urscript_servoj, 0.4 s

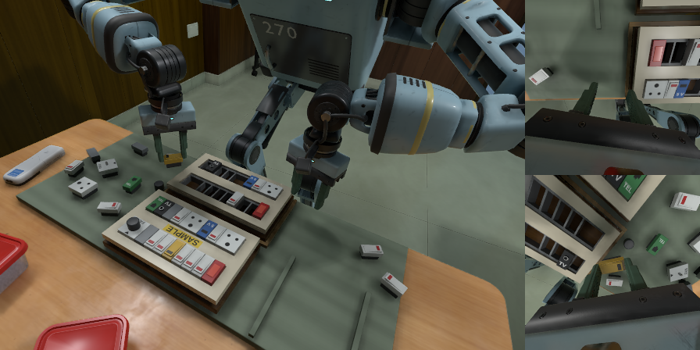R joints 116 40 -102 118 69 -77 30, 445 -153 105, 0 0 -100, 78 -62 0, 42. L joints 104 47 -92 127 63 -84 68, 398 176 104, 0 0 -100, -25 -97 1, 52. Torso joints 180. Base. Camera 869 272 519, -72 -31 -62, -47 88 9
servoj([2.0254, 0.6922, -1.7864, 2.0531, 1.2129, -1.3391, 0.5290]) # right
rq_move(158) # right
servoj([1.8147, 0.8177, -1.6097, 2.2207, 1.0944, -1.4645, 1.1855]) # left
rq_move(135) # left
set_torso([0.180])
set_base([0.000, 0.000, 0.0000])

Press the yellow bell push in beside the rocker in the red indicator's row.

servoj([2.0477, 0.3414, -1.7994, 1.8525, 1.2724, -1.3436, 0.1372]) # right
rq_move(184) # right
servoj([1.7166, 1.1331, -1.5528, 2.1822, 1.0876, -1.3167, 1.4520]) # left
set_torso([0.182])
